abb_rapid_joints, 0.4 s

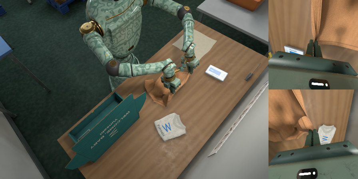R joints 97 19 -92 70 102 -91 -10, 648 -113 150, 31 -1 -95, 95 1 31, 3. L joints 84 23 -84 76 90 -91 -9, 626 122 86, 30 -1 -95, -95 1 -30, 4. Torso joints 297. Base. Camera 898 -588 1128, -39 29 -87, 71 70 -9
T_ROB_R: MoveAbsJ [96.9,19.0,-92.0,69.8,101.6,-91.0,-10.2], vmax, fine, tool0;
T_ROB_R: g_MoveTo 3.1;
T_ROB_L: MoveAbsJ [84.4,22.7,-83.7,75.9,89.8,-91.1,-8.7], vmax, fine, tool0;
T_ROB_L: g_MoveTo 4.4;
Set_torso [297.2];
Set_base [0.0,0.0,0.0];

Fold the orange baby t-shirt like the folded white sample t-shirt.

T_ROB_R: MoveAbsJ [94.3,15.9,-92.4,65.9,94.5,-85.5,-11.5], vmax, fine, tool0;
T_ROB_R: g_MoveTo 0.0;
T_ROB_L: MoveAbsJ [81.7,24.4,-83.9,76.1,82.2,-85.1,-10.7], vmax, fine, tool0;
T_ROB_L: g_MoveTo 5.9;
Set_base [0.2,0.1,0.0];
